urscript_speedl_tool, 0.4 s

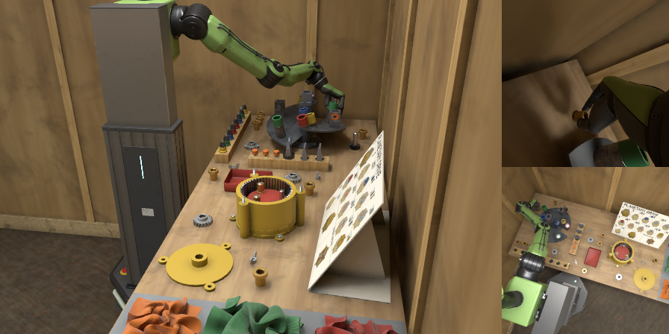R 352 721 1987, 3 91 -41, 100 0 7, 7, tips 15 31 124, 16 60 125, 7 45 63, -10 43 56. Base. Camera 782, -1 44 90, 100 2 0

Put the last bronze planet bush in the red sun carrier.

speedl(in_tool([-0.146, 0.038, -0.156, 0.17, -0.18, 0.33]), a=5)
rq_move(255)
set_thumb([0.000, 0.000, 0.000])
set_index([0.000, 0.000, 0.000])
set_middle([0.000, 0.000, 0.000])
set_ring([0.000, 0.000, 0.000])
set_base([0.000, 0.000, 0.000])
